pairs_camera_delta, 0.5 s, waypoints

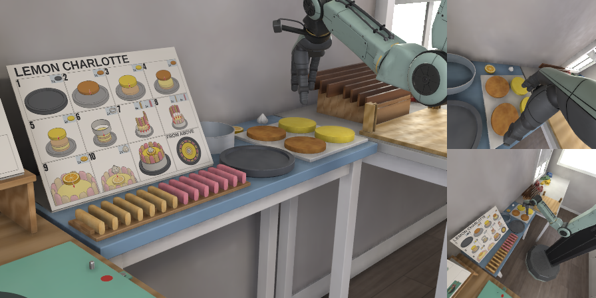R 194 -144 1471, -2 95 32, 1 -32 95, 115, tips 19 -13 148, 27 125 149, 5 126 150, -16 126 145. Base. Camera 486, 2 -95 -32

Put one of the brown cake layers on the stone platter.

position x=-3 y=+1 z=+0 rotation rx=+0.0 ry=+0.1 rz=-0.2 thumb thumb_x=+0 thumb_y=+0 thumb_z=+0 index index_x=+0 index_y=+0 index_z=+0 middle middle_x=+0 middle_y=+0 middle_z=+0 ring ring_x=+0 ring_y=+0 ring_z=+0 | base forward=-19 left=+0 turn_left=+0.0
